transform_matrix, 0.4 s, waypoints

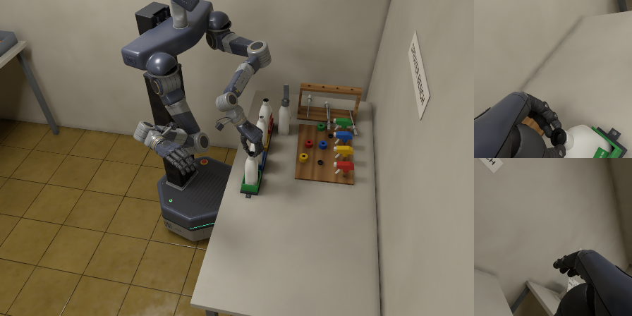R 380 -499 308, 74 -20 -65, 62 -17 76, 96, tips 15 -12 123, 21 106 124, 4 106 125, -13 107 122, -28 104 102. L 488 -218 202, 3 1 -100, -100 3 -3, 17, tips 15 -30 124, 23 -64 125, 6 -60 124, -10 -43 56, -22 -42 51. Base. Camera 1037 -1242 1331, -37 61 -71, 87 50 -3
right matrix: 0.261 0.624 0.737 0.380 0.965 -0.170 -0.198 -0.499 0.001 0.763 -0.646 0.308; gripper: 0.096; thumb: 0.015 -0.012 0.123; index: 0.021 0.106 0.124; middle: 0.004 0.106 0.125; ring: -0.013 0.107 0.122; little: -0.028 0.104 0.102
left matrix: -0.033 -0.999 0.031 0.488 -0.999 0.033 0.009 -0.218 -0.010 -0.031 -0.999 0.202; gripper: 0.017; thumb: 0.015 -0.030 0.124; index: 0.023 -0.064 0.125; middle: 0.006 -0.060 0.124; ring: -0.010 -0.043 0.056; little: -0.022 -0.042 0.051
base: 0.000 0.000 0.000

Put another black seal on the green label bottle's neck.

right matrix: 0.261 0.624 0.736 0.381 0.965 -0.169 -0.199 -0.499 0.000 0.763 -0.647 0.308
left matrix: -0.036 -0.999 0.023 0.488 -0.999 0.036 0.012 -0.218 -0.013 -0.023 -1.000 0.206; gripper: 0.024; thumb: 0.015 -0.026 0.124; index: 0.024 -0.069 0.126; middle: 0.006 -0.064 0.124; ring: -0.011 -0.042 0.056; little: -0.021 -0.041 0.051
